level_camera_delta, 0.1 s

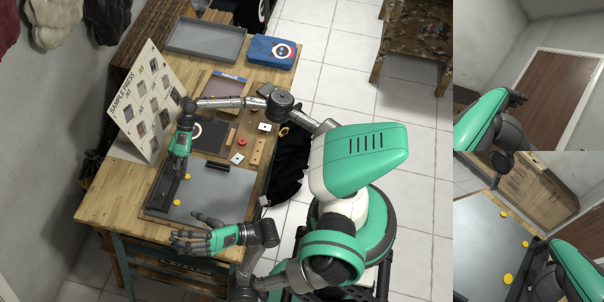R -95 1526 1155, 0 100 2, -23 2 -97, 96, tips 15 -12 123, 24 106 124, 6 106 126, -10 40 66, -21 39 60. L -64 1183 697, -92 9 38, 38 44 81, 96, tips 15 12 123, 21 -106 124, 4 -106 125, -13 -107 122, -28 -104 102. Base. Camera 1640, 3 78 62, 100 -4 0

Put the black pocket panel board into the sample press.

R500500500t500499500i500500500m500499500r500500500l500500500 L500500500 B494493500
